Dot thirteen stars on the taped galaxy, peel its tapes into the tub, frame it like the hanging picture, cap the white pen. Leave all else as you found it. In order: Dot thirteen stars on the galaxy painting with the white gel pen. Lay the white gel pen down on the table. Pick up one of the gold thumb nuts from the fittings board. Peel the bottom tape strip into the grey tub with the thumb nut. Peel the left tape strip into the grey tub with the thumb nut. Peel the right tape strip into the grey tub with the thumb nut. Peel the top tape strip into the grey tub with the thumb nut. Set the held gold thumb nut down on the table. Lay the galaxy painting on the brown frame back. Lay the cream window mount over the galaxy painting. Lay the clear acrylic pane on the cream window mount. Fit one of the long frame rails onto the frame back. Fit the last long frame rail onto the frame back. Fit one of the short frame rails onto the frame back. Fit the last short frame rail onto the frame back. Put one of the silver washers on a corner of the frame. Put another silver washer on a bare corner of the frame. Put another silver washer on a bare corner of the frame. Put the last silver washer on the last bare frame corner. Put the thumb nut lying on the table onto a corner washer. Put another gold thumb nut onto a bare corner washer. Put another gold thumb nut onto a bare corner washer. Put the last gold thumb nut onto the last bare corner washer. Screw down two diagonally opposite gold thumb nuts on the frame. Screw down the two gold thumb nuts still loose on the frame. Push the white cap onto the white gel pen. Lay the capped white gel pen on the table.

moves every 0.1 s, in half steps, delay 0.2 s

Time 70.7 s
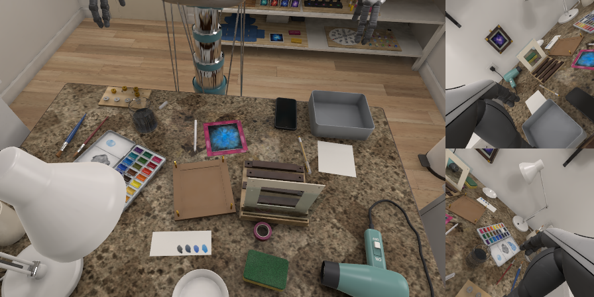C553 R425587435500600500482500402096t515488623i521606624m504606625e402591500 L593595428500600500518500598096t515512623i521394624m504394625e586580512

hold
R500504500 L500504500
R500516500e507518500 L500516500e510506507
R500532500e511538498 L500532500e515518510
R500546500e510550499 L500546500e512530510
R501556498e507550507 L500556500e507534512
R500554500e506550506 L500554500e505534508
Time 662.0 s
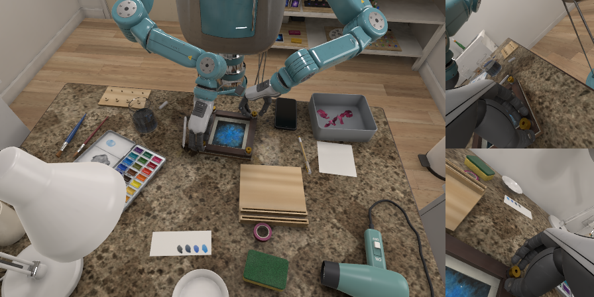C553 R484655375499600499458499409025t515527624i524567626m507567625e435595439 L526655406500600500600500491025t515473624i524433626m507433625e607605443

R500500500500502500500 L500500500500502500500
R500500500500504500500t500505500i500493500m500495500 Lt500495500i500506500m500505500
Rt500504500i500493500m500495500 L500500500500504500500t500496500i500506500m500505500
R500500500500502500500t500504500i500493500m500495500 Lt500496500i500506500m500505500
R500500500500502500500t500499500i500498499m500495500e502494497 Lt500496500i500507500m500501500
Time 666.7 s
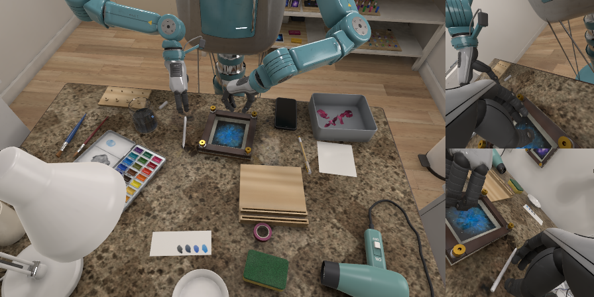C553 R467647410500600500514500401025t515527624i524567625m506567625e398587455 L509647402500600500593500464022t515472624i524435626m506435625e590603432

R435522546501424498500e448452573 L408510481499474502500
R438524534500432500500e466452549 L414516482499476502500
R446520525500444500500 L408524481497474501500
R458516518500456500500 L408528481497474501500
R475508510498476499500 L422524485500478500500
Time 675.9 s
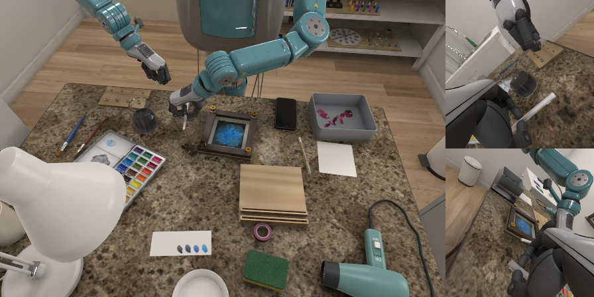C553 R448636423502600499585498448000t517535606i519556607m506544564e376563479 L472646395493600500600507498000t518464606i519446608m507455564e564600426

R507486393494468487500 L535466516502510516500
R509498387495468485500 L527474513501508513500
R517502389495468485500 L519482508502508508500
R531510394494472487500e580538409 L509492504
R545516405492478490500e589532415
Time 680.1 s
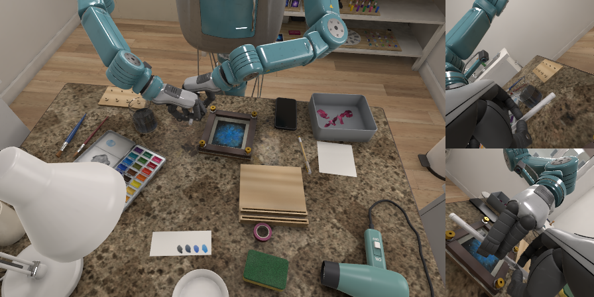C553 R478637379521598497597479486000t518535606i519555608m506544565e412578442 L478637395479598503597521491000t518463606i519446608m507455565e571601426

Li503515489m500500499
R501500503
L499500497
R500502504 L500500496
R500502504 L499498494
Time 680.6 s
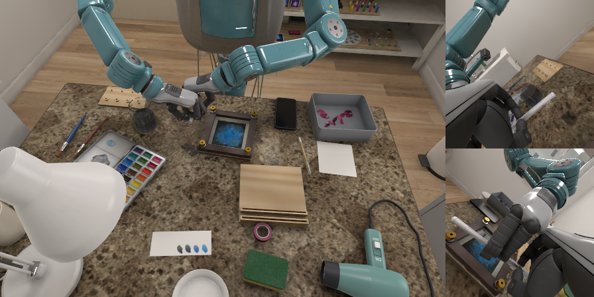C553 R479637380521598497597479486000t518536606i519555607m506545563e411578442 L478637394479598503597521491000t518463606i519446608m507455563e571601426

R500502507 L499498494
R502500508 L500498493
R502500508 L499500490
R502502511 L500498488
L501498487
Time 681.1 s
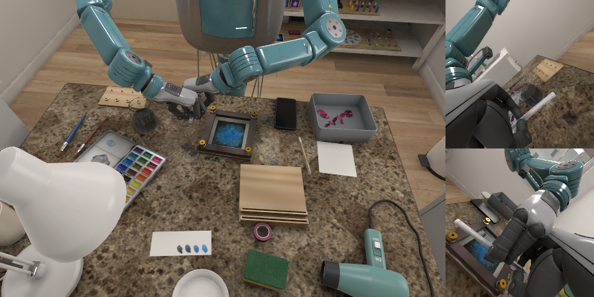C553 R478637381520598496597479485000t516536606i519555607m506545563e410578443 L478637393479598503597521491000t519462606i519446608m507455563e570600426

R502502511 L501498487
hold
hold
R503504507 L504500491
R502504504 L504500493
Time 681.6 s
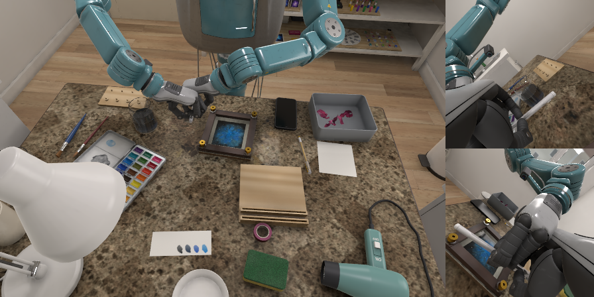C553 R478637382521598496597479485000t515536606i519555607m506545563e410578443 L477637393479598503597521490000t520462606i519446608m507455563e569600426

R502502501 L504500498
R501502498 L504500500
L504500500
hold
R500500500 Lt500487494i503516488
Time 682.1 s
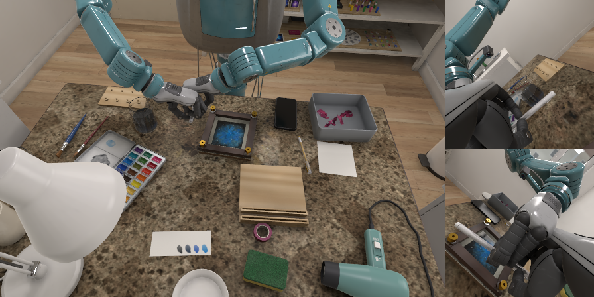C553 R479637381521598497597479486000t517536606i519555607m506545563e411578443 L478637393479598502597521491000t519462606i519446608m507455563e570600426

hold
hold
L500500500
R501500498 L499500502
hold
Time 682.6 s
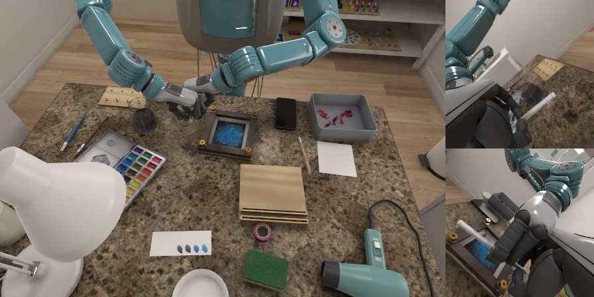C553 R479637381520598497597479486000t517536606i519555607m506545563e411578443 L478637393479598503597521491000t518462606i520446608m507455563e570600426

R499500497 L501500503
hold
hold
hold
Rt501508496i501493497
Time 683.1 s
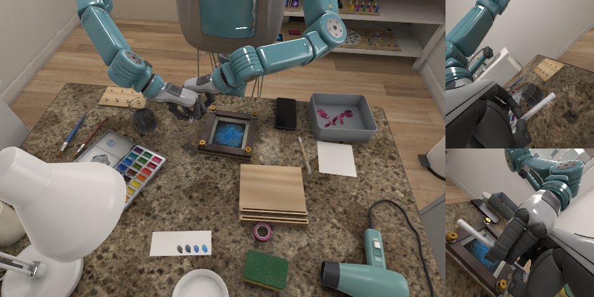C553 R479637381521598497597479486000t518536606i519555607m506545563e411578442 L478637393479598503597521491000t518462606i520446608m507455563e570600426

R500500500t500501500i500499500
Rt500499500i500501500
R500500500t500499499i500501499 L498500499
Rt500498499i500502499 Li503516487
Rt500497501i500503500
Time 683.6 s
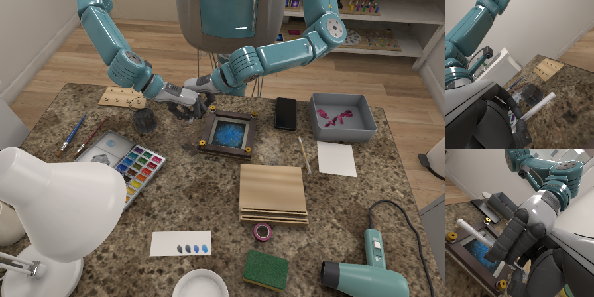C553 R479637381521598496597479486001t517535607i519556608m506545563e411578442 L478637393479598503597521491000t518462606i520446608m507455563e570601426

Rt500491502i499510501m500499504
Rt499490502i498512501m500500506
Rt500494500m500500506
Rt500498499m500500506
Rm500499505
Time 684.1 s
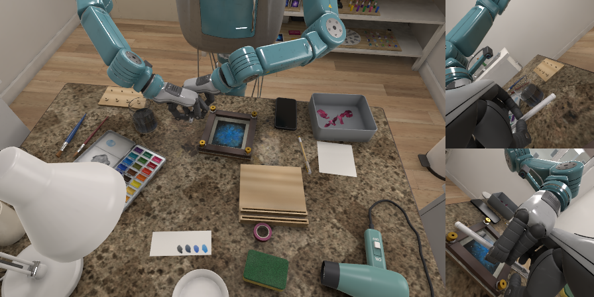C553 R479637381521598497597479486016t517525608i517567608m506544568e411578442 L478637393479598503597521491000t517462606i519446608m507455563e570600426

hold
Rm500500502
hold
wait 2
R500492500
R499478497e499482497
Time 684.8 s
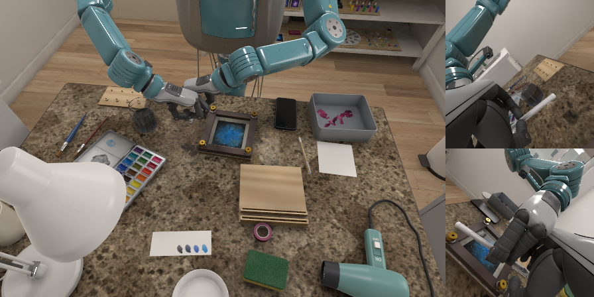C553 R479637381521598497597479486017t517524607i517570608m506544574e411578442 L478637393479598503597521491000t517462606i519446608m507455563e570600426

R498466489e503476495
R499460480
R498468482
R499484490
hold
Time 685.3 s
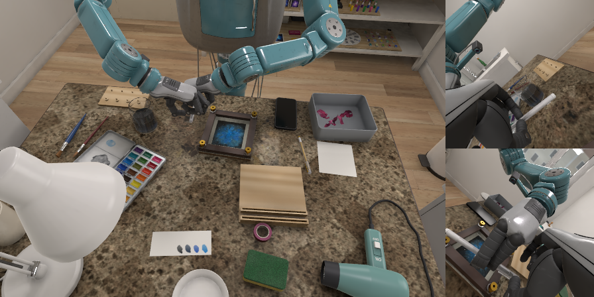C553 R478630378521598496597479486017t517524607i517570608m506544574e412575441 L478637393479598503597521491000t517462606i519446608m507455563e570600426

R500500500
hold
R489498502
R467492507
R437484512 L496506500499498497500
R411480519e445486533 L487516501500496493500t502488494i504516486
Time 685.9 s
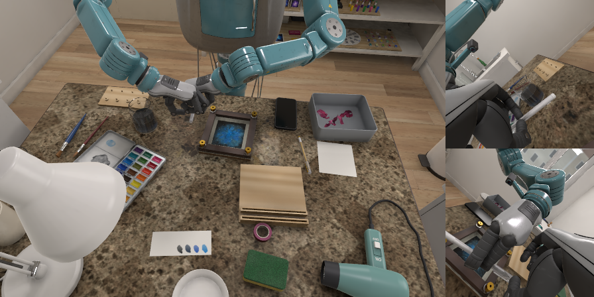C553 R478629378521598497597479486017t517524607i517570608m506544574e412574441 L478637393479598503597521491000t517462606i519446608m507455563e570600426

R397478526498504499500e432484546 L477532499504492486500
R394480534499512497500e424486563 L468546498506490480500
R397486545499520497500e417490580 L463554498506488480500
R400492559499530494500e413492598 L465558499505488482500
R402498570497538493500e413494623 L472562499504490483500
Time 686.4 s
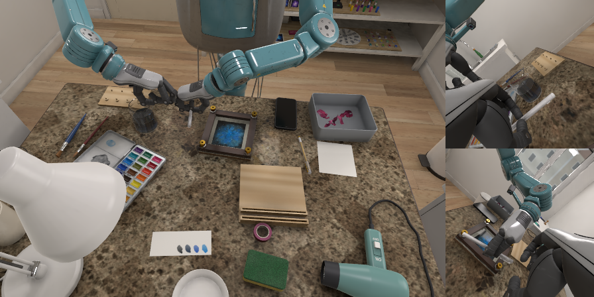C553 R452624384521598494595478480017t517524607i517570608m506544574e392570456 L473645393490599505599510497000t518463606i519446608m507455563e560599426

R405500577497544491500e424494636 L482562498502494489500
R407502581495548490500e439494642 L491558499500496496500
R409504582497550491500 L497548501
R420504572497544491500 L500530500e491502503
R437504557497534493500
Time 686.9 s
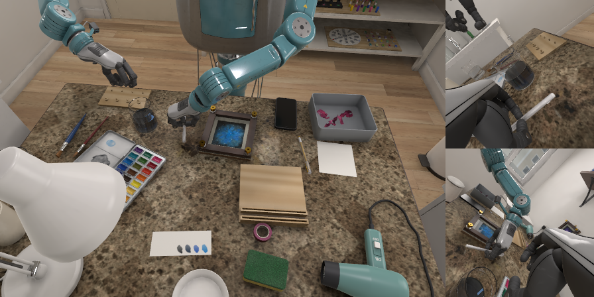C553 R427623403524595482579470447017t517524607i517570608m506544574e373569492 L468661392500600508600500504000t518463606i519446608m507455563e549602429

R458502535498522496500
hold
R496500502
hold
hold
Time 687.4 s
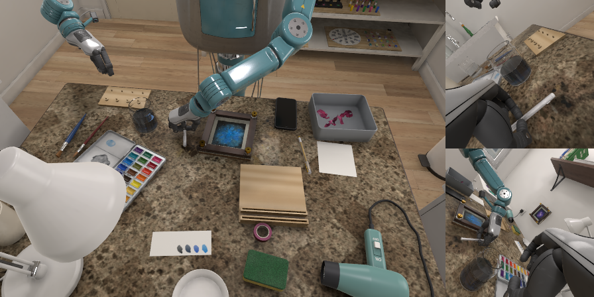C553 R415624413523594474564465431017t517524607i517570608m506544574e371568506 L468663392499600508600500504000t518463606i519446608m507455563e548601429

L498512499506504499500
L498522499510506499500
L497522501
L500514500503502502500e484494502
L500508500e495494497
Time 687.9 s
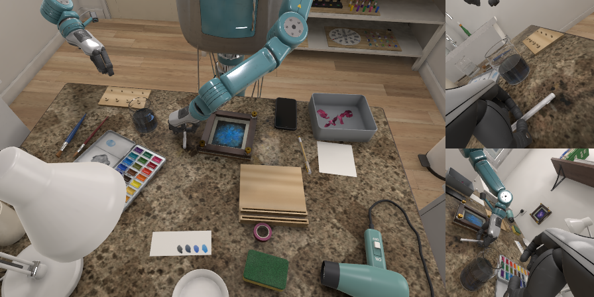C553 R415624413523594475564466432017t517524607i517570608m506544574e371568506 L468666392500599511600500502000t518463606i519446608m507455563e544601430

hold
hold
L500502500
Lt501491497i503513491
Lt500497499i501505497
Lt500501500i500499500
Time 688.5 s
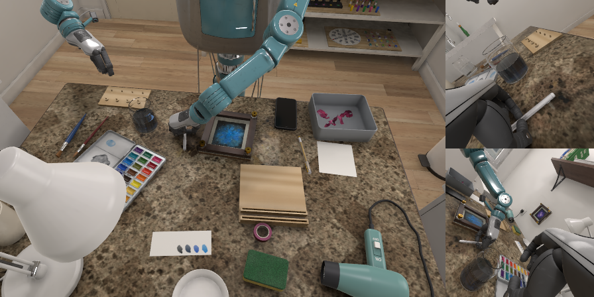C553 R415624413523594475564466432017t517524607i517570608m506544574e371568506 L468667392499599513600501501000t518463606i519446608m507455563e542600430

Lt500501500
Lt500502500i500498500
Lt500502500i500497500
Lt500506501i499492500m500500502
Lt499511500i498487500m500501506
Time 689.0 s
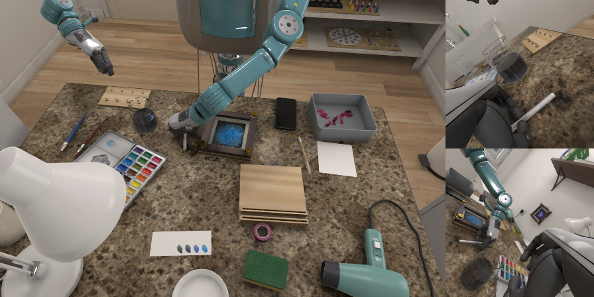C553 R415624413523594475564466432017t517524607i517570608m506544574e371568506 L468667392499599513600501501000t519465606i519445607m507455563e542600430

Lt499508500i499490500m500502507
Lt499503500i499495500m500501507
Lm500500505
hold
Lm500499502
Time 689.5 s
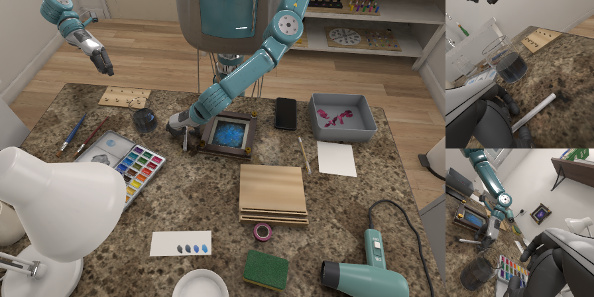C553 R415624413523594475564466432017t517524607i517570608m506544574e371568506 L468668393499599513600501501015t518474606i517432607m507457571e542600430

Le500492496
hold
hold
L502496501
L502480501
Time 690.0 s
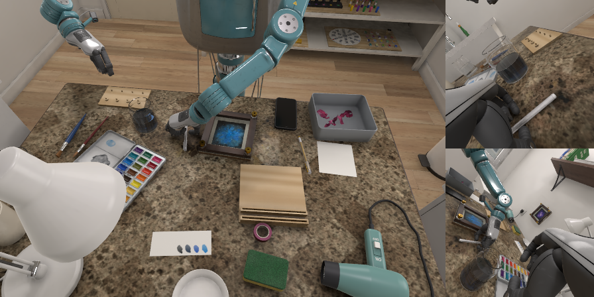C553 R415624413523594475564466432017t517524607i517570608m506544574e371568506 L468667392499599512600501501015t517474606i517432607m507456574e542599430

L500462500
L501438498
L506420499
L526416500499496502500
L552426500498492503500
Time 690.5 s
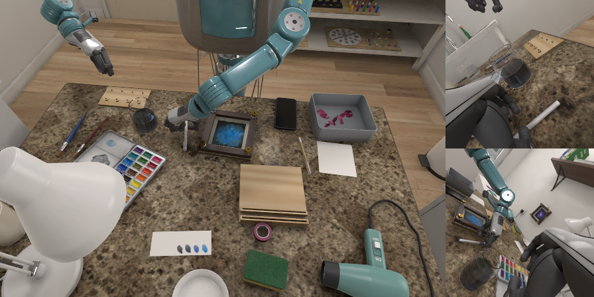C553 R415624413523594475564466432017t517524607i517570608m506544574e371568506 L468657392499599512600501501015t517474606i517432607m507456574e549595425

L588446500496486507500
L612462501495482508500
L625470502493482510500
L625472502495482511500
L625474502495482511500
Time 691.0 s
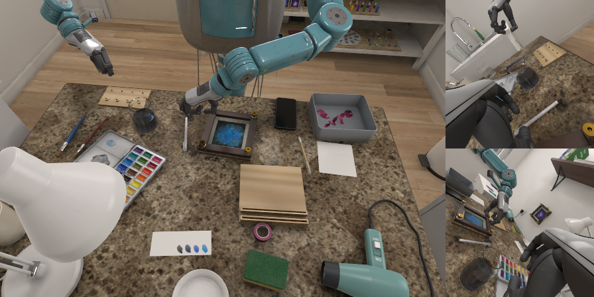C553 R415624413523594475564466432017t517524607i517570608m506544574e371568506 L485643392494600508599505511015t517474606i517432607m507456574e575592423

L628474502493480510500
L628474502493480510500
L626474501493482510500e609468571
L626474501493482510500
L627474499493480510500
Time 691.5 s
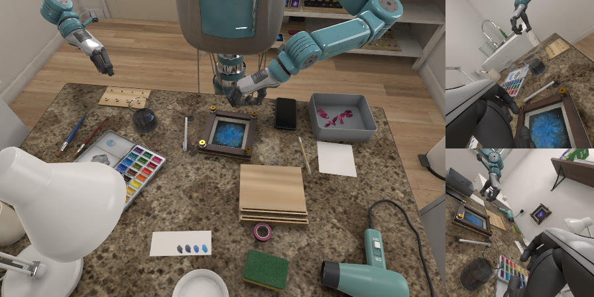C553 R415624413523594475564466432017t517524607i517570608m506544574e371568506 L518635393483599499595516528015t517474606i517432607m507456574e610590437

L626476501495480508500
L626474501495480508500
L626474501493482510500
L621476500493482510500
L601480499495484508500
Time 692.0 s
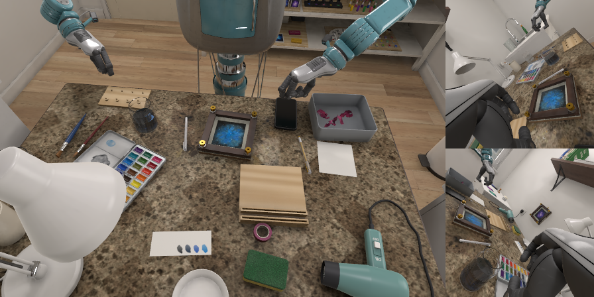C553 R415624413523594475564466432017t517524607i517570608m506544574e371568506 L551628393476596489586527543015t517474606i517432607m507456574e632580459

L572484499497488505500
L536492500498494503500
L512498500
hold
hold
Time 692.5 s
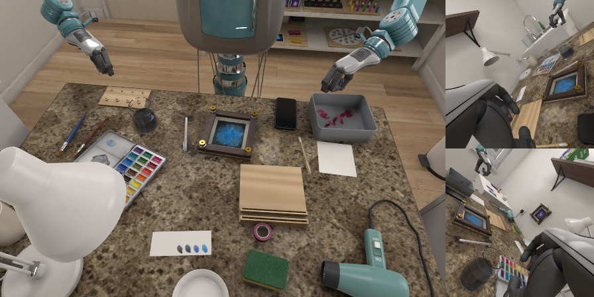C553 R415624413523594475564466432017t517524607i517570608m506544574e371568506 L574623393471594481579535551015t517474606i517432607m507456574e639570474

hold
hold
hold
hold
hold
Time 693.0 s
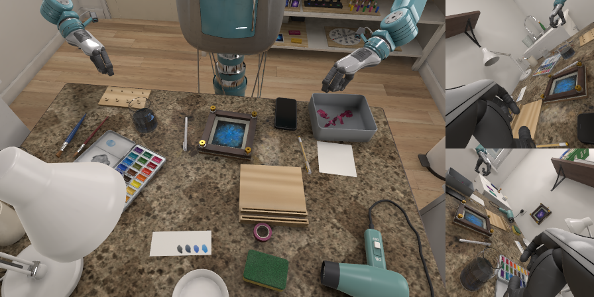C553 R415624413523594475564466432017t517524607i517570608m506544574e371568506 L574623393471594481579535551015t517474606i517432607m507456574e639570474

hold
hold
hold
hold
hold
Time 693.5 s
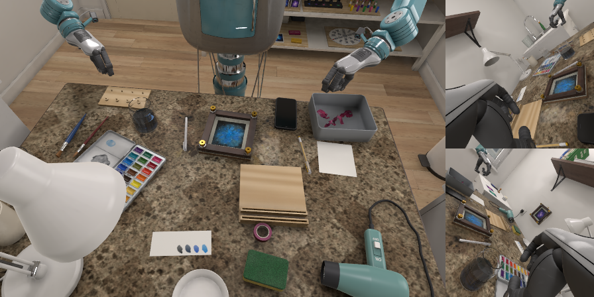C553 R415624413523594475564466432017t517524607i517570608m506544574e371568506 L574623393471594481579535551015t517474606i517432607m507456574e639570474

done
